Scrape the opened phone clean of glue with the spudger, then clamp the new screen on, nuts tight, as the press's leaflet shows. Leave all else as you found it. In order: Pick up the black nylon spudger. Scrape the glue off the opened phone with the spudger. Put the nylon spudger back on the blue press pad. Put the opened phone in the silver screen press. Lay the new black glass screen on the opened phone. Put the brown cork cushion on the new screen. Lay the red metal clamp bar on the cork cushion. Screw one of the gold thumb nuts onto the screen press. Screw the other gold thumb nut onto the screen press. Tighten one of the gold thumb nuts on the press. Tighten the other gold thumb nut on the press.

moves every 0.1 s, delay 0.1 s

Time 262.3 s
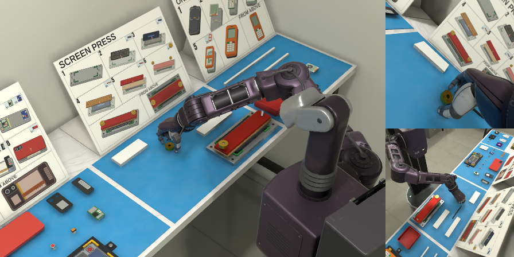C541 R482771539500600500425500566026t513512604i513566605m505536562r492534555l482533550e564705527

hold
hold
hold
Rt500513500i500489500
Ri500488500
Ri500489500
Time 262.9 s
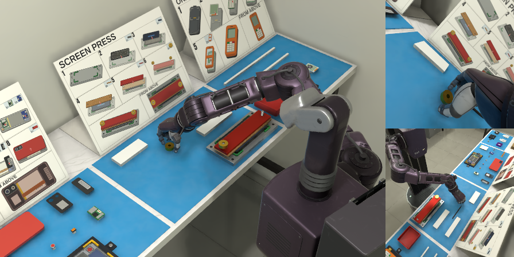C541 R482772539500600500425500566018t513518604i513561605m505536562r492534555l482533550e564705527

Rt500502499i500498499
Rt500507498i501493498m500500498r500500498l500500498
Rt501512497i502489497m500500497l501500498
Rr500500497
Rt501513497i502487497m500500497l501500498
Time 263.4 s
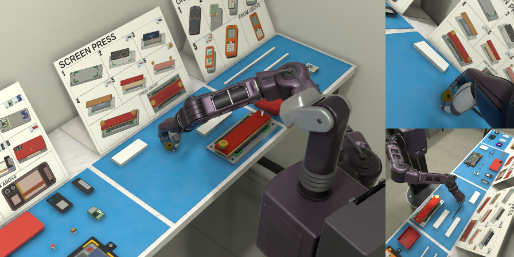C541 R482772539500600500425500566012t513522604i513557605m505536560r492534554l482533548e564705527

Rt501511497i501489497m500500497r500500498
Rt500506499i500494499r500500498l500500498
Rt500505499i500495499m500500497r500500498l500500498
R500497499r500500498
R504486500m500501499r500501499l500501499
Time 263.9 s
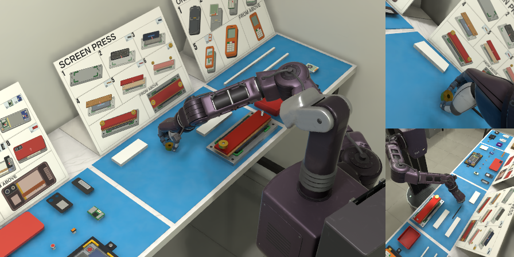C541 R482771539500600500425500566012t513522604i513557605m506536556r492534551l483533546e564705527

R509471502
R518459506
R527456510t501506499i501494499r499501499l500501500e532474503
R539467515e541478503
R548482518t501508498i501492498m500500499l500501499
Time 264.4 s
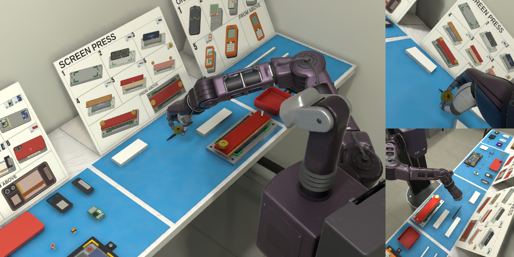C541 R491756543500600501425499566013t513522604i513557605m506537555r492535549l482534545e573697528

R553493521t501509498i501491498r500501499
R555497521t501510497i501490497m500500498r500501498l500500499
R554499521t501511497i502488497l500500499
R554500520t501513497i502487497e550504493
R554500521t501511497i502490497
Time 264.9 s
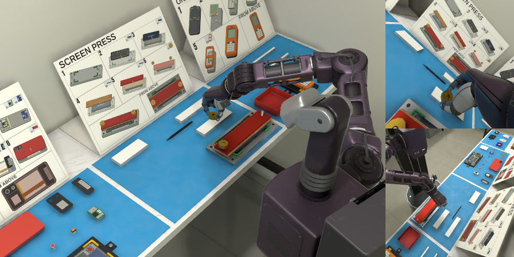C541 R517753554500600501425499566012t513522604i513557605m506537553r491536548l482535543e598696528

R554499521t500506499i500494499
R553499521t500505499i500495499m500500501
R551499519r500500501l501500501
R542501516
R533503513t501506498i501493498m500500501
